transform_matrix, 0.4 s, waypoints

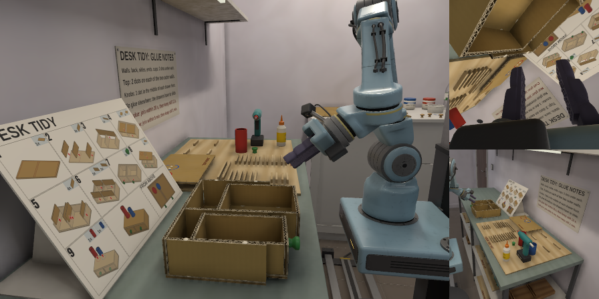R 354 324 1001, 78 4 -63, 35 80 48, 32. Base. Camera 381 976 1205, 18 -95 -26, -98 -18 -3
matrix: -0.526 0.348 0.776 0.354 0.592 0.805 0.041 0.324 -0.610 0.481 -0.629 1.001; gripper: 0.032
base: 0.000 0.000 0.000

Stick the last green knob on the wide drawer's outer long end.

matrix: -0.392 0.633 0.668 0.373 0.862 0.506 0.025 0.240 -0.322 0.585 -0.744 1.018
